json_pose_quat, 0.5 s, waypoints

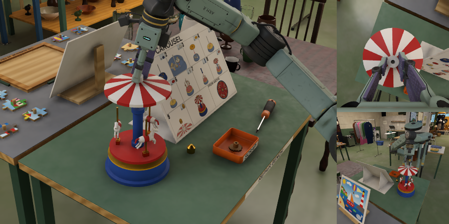R 723 287 304, 22 12 -97, 50 -87 0, 27. Base. Camera -20 1034 835, 55 -65 -52, -74 -67 4
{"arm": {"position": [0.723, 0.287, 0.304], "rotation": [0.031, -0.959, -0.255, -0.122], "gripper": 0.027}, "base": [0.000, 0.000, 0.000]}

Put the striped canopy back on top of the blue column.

{"arm": {"position": [0.723, 0.287, 0.298], "gripper": 0.017}}
